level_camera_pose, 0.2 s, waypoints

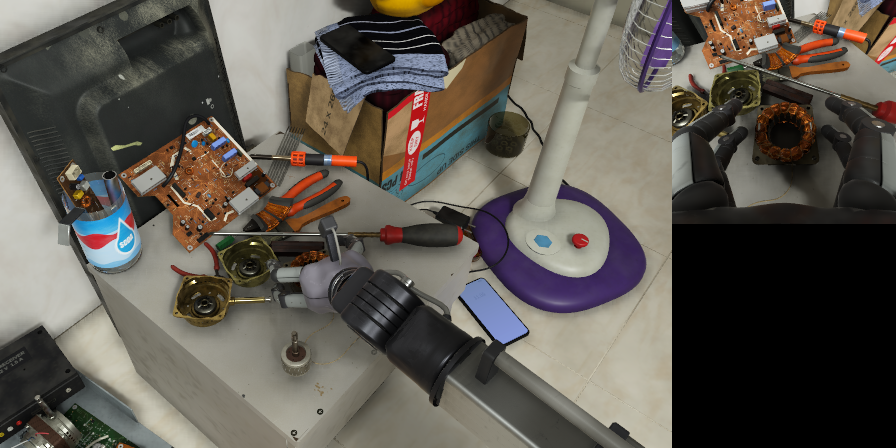R -34 713 582, -35 58 74, 90 0 43, 90, tips 18 -53 146, 18 53 147, -18 53 147, -18 -53 147. Camera 758, 0 73 68, 100 0 0
R492678396465558574590500543090t500500500i500500500m500500500r500500500

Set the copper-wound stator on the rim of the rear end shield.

R492678396465558574590500543068t500515500i500490500m500490500r500510500
